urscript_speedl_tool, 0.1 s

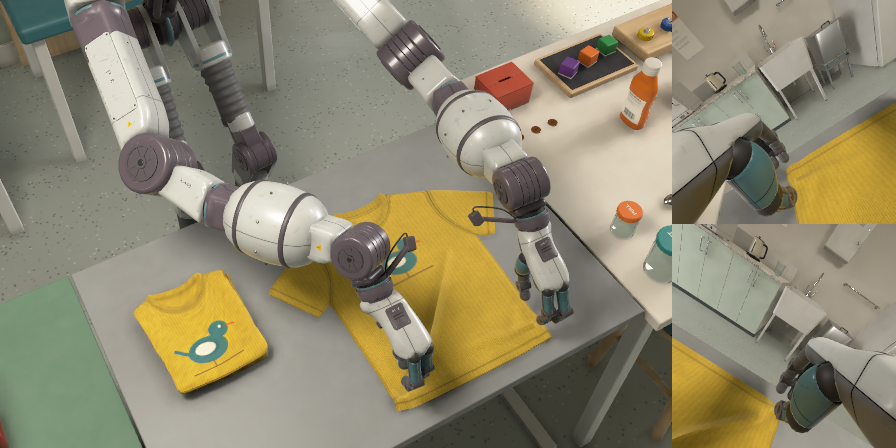R 124 1343 733, 7 99 -11, 48 -13 -87, 12, tips 21 42 152, 30 74 155, 5 74 155. L 378 1362 882, 4 100 -6, -48 7 87, 40, tips 21 -28 153, 30 -88 155, 6 -89 154. Base. Camera 1432, -1 78 62, 100 1 0

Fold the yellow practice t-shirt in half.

speedl(in_tool([0.001, -0.004, 0.007, 0.00, 0.00, 0.00]), a=5) # right
rq_move(218) # right
set_thumb([0.000, 0.000, 0.000]) # right
set_index([0.000, 0.000, 0.000]) # right
set_middle([0.000, 0.009, 0.000]) # right
speedl(in_tool([0.004, 0.003, -0.002, 0.00, 0.00, 0.00]), a=5) # left
rq_move(159) # left
set_thumb([0.000, -0.010, 0.000]) # left
set_index([0.000, 0.013, 0.000]) # left
set_middle([0.000, 0.015, 0.000]) # left
set_base([0.000, 0.000, 0.00])
